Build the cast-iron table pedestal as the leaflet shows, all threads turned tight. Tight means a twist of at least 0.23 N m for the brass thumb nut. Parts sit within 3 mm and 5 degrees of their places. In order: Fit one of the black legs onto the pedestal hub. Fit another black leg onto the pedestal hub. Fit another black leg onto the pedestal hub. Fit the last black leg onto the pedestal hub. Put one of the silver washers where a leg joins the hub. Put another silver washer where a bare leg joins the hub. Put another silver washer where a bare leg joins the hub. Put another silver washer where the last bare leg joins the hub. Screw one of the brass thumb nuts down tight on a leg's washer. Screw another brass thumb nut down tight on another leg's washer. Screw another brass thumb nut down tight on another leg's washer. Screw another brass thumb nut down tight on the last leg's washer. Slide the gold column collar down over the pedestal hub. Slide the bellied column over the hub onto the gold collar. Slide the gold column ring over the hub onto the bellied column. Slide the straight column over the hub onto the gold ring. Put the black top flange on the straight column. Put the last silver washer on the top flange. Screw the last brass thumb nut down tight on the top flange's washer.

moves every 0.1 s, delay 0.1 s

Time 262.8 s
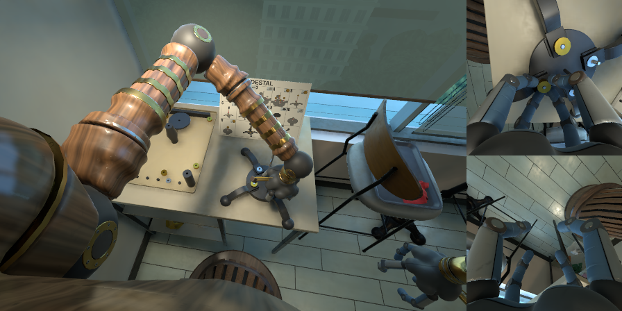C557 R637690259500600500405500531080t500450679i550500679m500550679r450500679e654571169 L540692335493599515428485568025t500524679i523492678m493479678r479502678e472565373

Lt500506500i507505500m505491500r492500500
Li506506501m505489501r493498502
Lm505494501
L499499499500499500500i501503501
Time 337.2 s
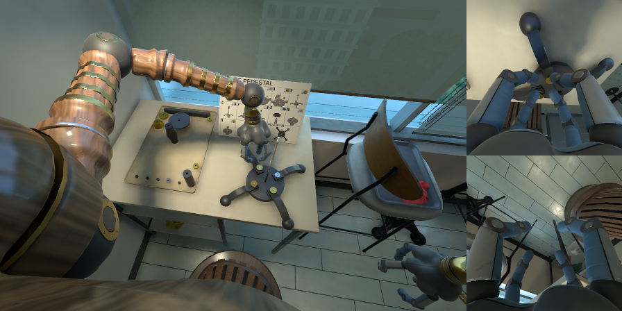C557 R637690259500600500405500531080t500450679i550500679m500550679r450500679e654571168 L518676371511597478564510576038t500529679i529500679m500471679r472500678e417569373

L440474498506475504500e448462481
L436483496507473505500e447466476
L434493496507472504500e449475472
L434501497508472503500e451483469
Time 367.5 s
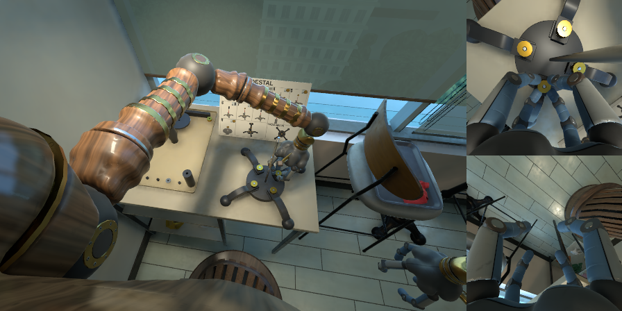C557 R637690259500600500405500531080t500450679i550500679m500550679r450500679e654570169 L548691355473595488404473503025t500522679i523501679m499478678r479501677e471581371

Lt500503500i503500500m500497500r498500500
Lr498500500
Lr498500499
Lm501500500r499500499
Lt500501499r499500500
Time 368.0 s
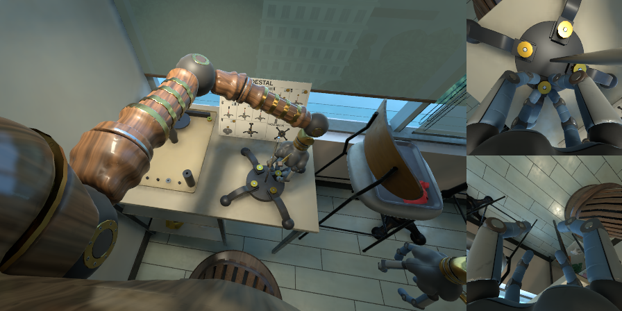C557 R637690259500600500405500531080t500450679i550500679m500550679r450500679e654570169 L548691355473595487404473503031t500525679i526500679m499475678r476501677e471582371

L499496500504489501500m500499500r499500501e503494500
L500491500509471504500t500501500m500499501r499499502e504492500
L501491500512459505500r499499501e504494500
L500496500512456506500m500499501r499500501e504499499
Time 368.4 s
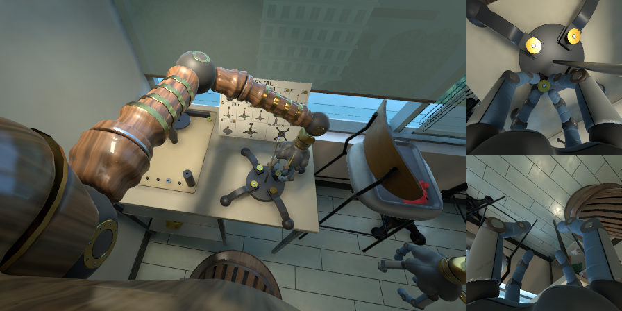C557 R637690259500600500405500531080t500450679i550500679m500550679r450500679e654571169 L548689355473595488408470473033t500526679i526500679m500474678r474500678e471580371

L498498499512456506500e504500499
L498499499513456505500t500501500
L498500499513457505500e502497500
L499500499512457505500
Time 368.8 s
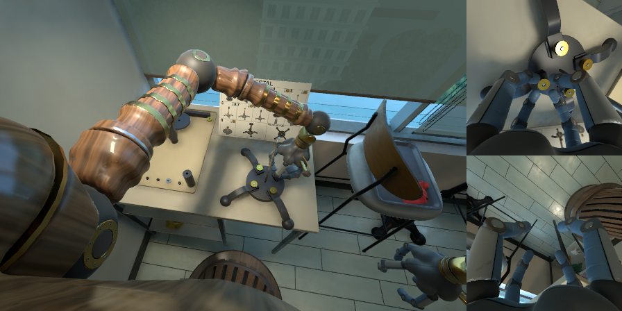C557 R637690259500600500405500531080t500450679i550500679m500550679r450500679e653571169 L548689355473595488450475417034t500527679i526500679m500474679r474500679e472579371

L499499499512456505500
L499499500513456506500e504498499
L499499500513457506500
L499499499512457505500e505497499
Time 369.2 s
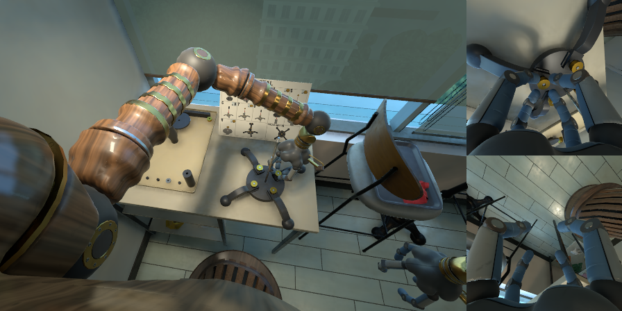C557 R637690259500600500405500531080t500450679i550500679m500550679r450500679e654571169 L548689355472595488514492401034t500527679i526500679m500474679r474500679e472578371

L498499499512456505500
L498500499513456505500e503498500
L497504499513457506500
L497505499511462505500e503500499
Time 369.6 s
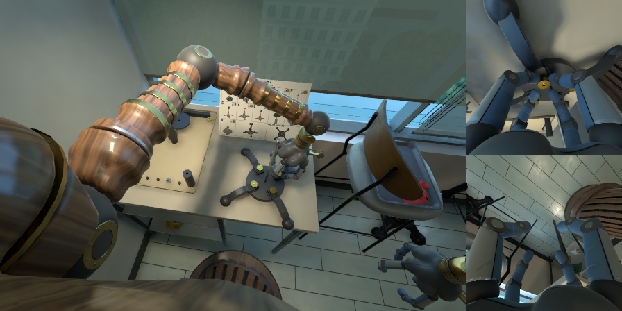C557 R637690259500600500405500531080t500450679i550500679m500550679r450500679e654570169 L548689355473595488573512432034t500527679i526500679m500474679r474500679e473576371

L498503498506479502500
L499500499502494501500
hold
hold
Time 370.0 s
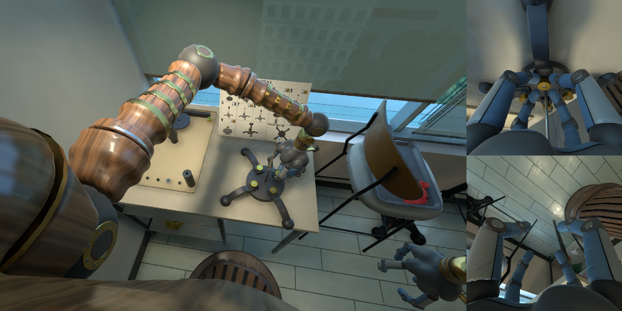C557 R637690259500600500405500531080t500450679i550500679m500550679r450500679e654571169 L548690355472595488587520456034t500527679i526500679m500474679r474500679e474576371

L498501499t500496500i496500500m500504500r503500500
L498502499499503499500t500495500m500505500r505500500
L499502499494519497500t500495500i495500500m500506500
L499500499490535495500t500500499i501500500m500506500r505500500e500505499
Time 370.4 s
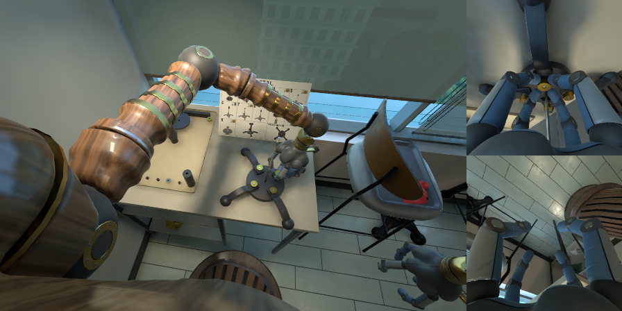C557 R637690259500600500405500531080t500450679i550500679m500550679r450500679e653571169 L547691355473595488585518450027t500524679i524500679m500477679r477500679e473577371

L498500499488542494500t500499500i498500499m500502499r501500500
L499499499488544494500t500496498i493500497m501506496r505500497e502504499
L499500499488544494500t500492497i488500495m501511494r509499495
L499499499487544494500t500490495i485501492m501514492r513499493e503503499
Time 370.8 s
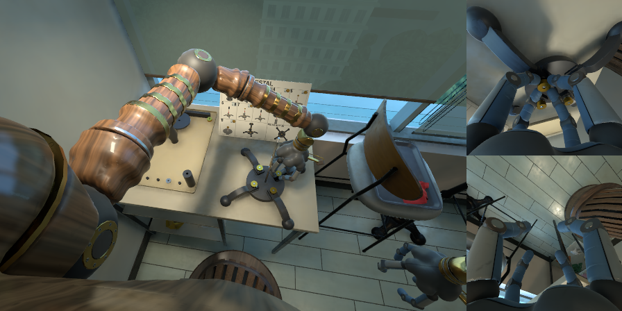C557 R637690259500600500405500531080t500450679i550500679m500550679r450500679e654571169 L548691355473595488538499408023t500522679i523499679m499479679r479501678e473579371

L499499499487544494500i486502493m501513493r512499494
L499499499488543494500e502503499
L499498499488543494500m502511494
L499499498487544495500m502511495e502502499
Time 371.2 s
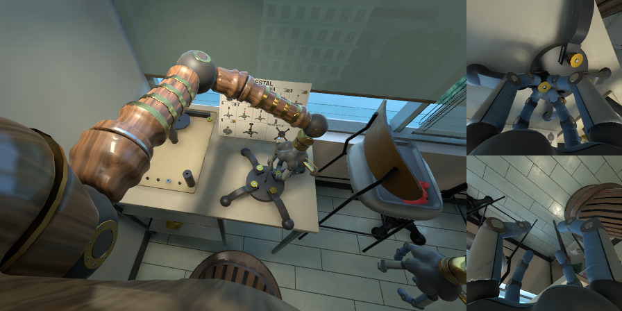C557 R637690259500600500405500531080t500450679i550500679m500550679r450500679e654571168 L547692355473596488472481406022t500522679i522499679m498480678r480501678e472580371

L499499498487544495500r511498494
L499499498487544495500e501502499
L498500498487544494500
L498500498487543495500e500503499
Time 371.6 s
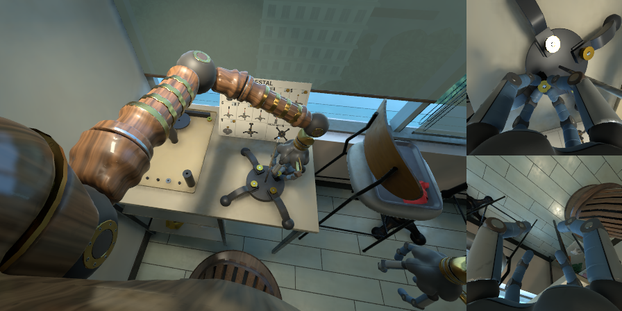C557 R637690259500600500405500531080t500450679i550500679m500550679r450500679e653571168 L548691355473596488419471449021t500521678i522499678m498480678r480501678e472580371

L498500498487543495500
L498501498490532496500
L498501498495514498500
L497501498499503500500
